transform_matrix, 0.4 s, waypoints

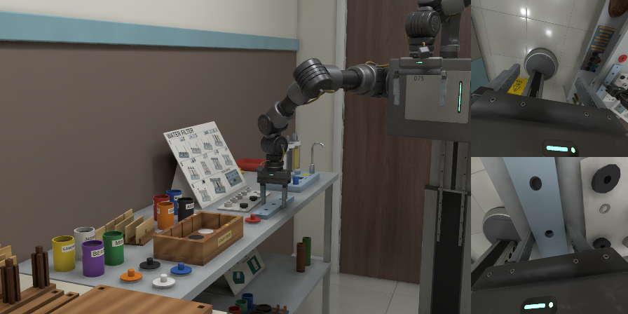R 422 -449 20, 0 0 -100, 31 -95 0, 65. L 452 80 407, 0 0 -100, 26 -97 0, 110. Base. Camera 1994 758 528, -74 -65 -17, -66 75 0
right matrix: 0.950 0.313 -0.002 0.422 0.313 -0.950 0.001 -0.449 -0.002 -0.001 -1.000 0.020; gripper: 0.065
left matrix: 0.966 0.259 0.000 0.452 0.259 -0.966 0.004 0.080 0.001 -0.004 -1.000 0.407; gripper: 0.110
base: 0.000 0.000 0.000

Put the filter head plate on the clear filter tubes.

right matrix: 0.950 0.313 0.000 0.422 0.313 -0.950 0.000 -0.449 0.000 0.000 -1.000 0.014; gripper: 0.025
left matrix: 0.966 0.259 0.000 0.452 0.259 -0.966 0.004 0.080 0.001 -0.003 -1.000 0.407
base: 0.000 0.000 0.001
